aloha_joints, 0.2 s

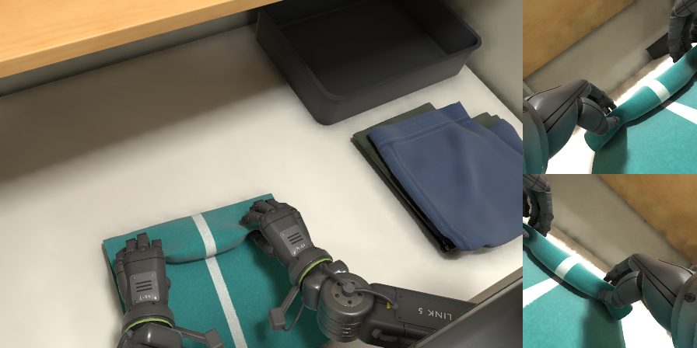R joints -14 17 -45 101 -76 -43 93, 390 -48 40, 59 9 -80, 80 -3 59, 14, tips 14 28 104, 19 54 107, 2 55 107, -12 57 104, -26 58 94. L joints -22 14 -19 104 -35 -5 47, 412 105 41, 55 -24 -80, -78 17 -60, 13, tips 13 -27 103, 18 -52 106, 3 -54 106, -11 -55 104, -26 -57 94. Torso joints 840. Base. Camera 130 184 737, 41 -35 -84, -49 -87 13
[-0.389, 0.248, -0.327, 1.807, -0.617, -0.094, 0.823, 0.16, 0.013, -0.027, 0.103, 0.018, -0.052, 0.106, 0.003, -0.054, 0.106, -0.011, -0.055, 0.104, -0.026, -0.057, 0.094, -0.252, 0.289, -0.781, 1.770, -1.325, -0.750, 1.625, 0.18, 0.014, 0.028, 0.104, 0.019, 0.054, 0.107, 0.002, 0.055, 0.107, -0.012, 0.057, 0.104, -0.026, 0.058, 0.094, 0.840, 0.000, 0.000, 0.000]

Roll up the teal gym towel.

[-0.296, 0.441, -0.500, 1.907, -0.442, -0.380, 0.842, 0.64, 0.012, -0.005, 0.104, 0.018, -0.073, 0.104, 0.004, -0.071, 0.104, -0.011, -0.066, 0.103, -0.024, -0.069, 0.092, -0.247, 0.299, -0.764, 1.875, -0.985, -0.790, 1.319, 0.68, 0.013, 0.004, 0.104, 0.017, 0.074, 0.104, 0.003, 0.072, 0.104, -0.010, 0.066, 0.102, -0.024, 0.071, 0.092, 0.840, 0.000, 0.000, 0.000]
